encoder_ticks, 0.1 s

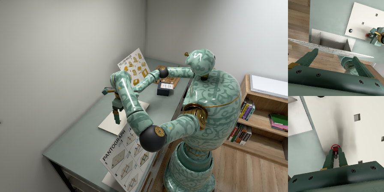R joints 96 -6 -103 63 -115 91 -46, 512 74 49, 0 0 -100, 100 -1 0, 15. L joints 153 63 -117 108 164 -129 89, 417 343 345, 0 0 -100, 0 -100 0, 110. Torso joints 275. Base. Camera 80 831 937, 33 -71 -63, -91 -42 1
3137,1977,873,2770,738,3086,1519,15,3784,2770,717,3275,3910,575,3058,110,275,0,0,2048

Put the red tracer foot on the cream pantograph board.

3131,1979,870,2769,736,3081,1520,0,3783,2769,717,3275,3910,575,3058,110,275,0,0,2048
